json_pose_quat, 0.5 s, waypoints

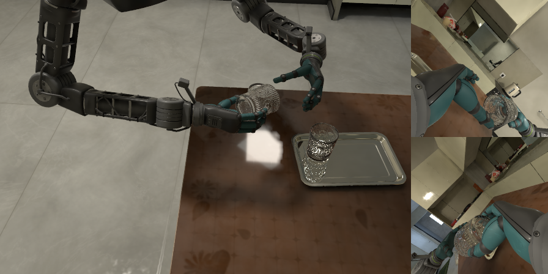R 464 -18 960, 8 99 -13, 100 -7 3, 66, tips 15 3 125, 21 85 125, 4 83 125, -12 79 122. L 490 109 961, -10 -99 -13, -99 11 -1, 96, tips 15 11 123, 21 -105 124, 4 -105 125, -13 -106 122. Base. Camera 950 -602 1623, -53 45 -72, 65 76 0
{"right": {"position": [0.464, -0.018, 0.960], "rotation": [0.442, -0.542, -0.518, -0.492], "gripper": 0.066, "thumb": [0.015, 0.003, 0.125], "index": [0.021, 0.085, 0.125], "middle": [0.004, 0.083, 0.125], "ring": [-0.012, 0.079, 0.122]}, "left": {"position": [0.490, 0.109, 0.961], "rotation": [0.487, 0.500, -0.562, 0.444], "gripper": 0.096, "thumb": [0.015, 0.011, 0.123], "index": [0.021, -0.105, 0.124], "middle": [0.004, -0.105, 0.125], "ring": [-0.013, -0.106, 0.122]}, "base": [0.000, 0.000, 0.000]}

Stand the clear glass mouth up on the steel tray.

{"right": {"position": [0.472, -0.013, 0.970], "rotation": [0.474, -0.520, -0.478, -0.526], "gripper": 0.052, "thumb": [0.017, 0.031, 0.123], "index": [0.020, 0.066, 0.123], "middle": [0.005, 0.073, 0.123]}, "left": {"position": [0.478, 0.103, 0.967], "rotation": [0.526, 0.474, -0.523, 0.475], "thumb": [0.015, 0.011, 0.124]}}
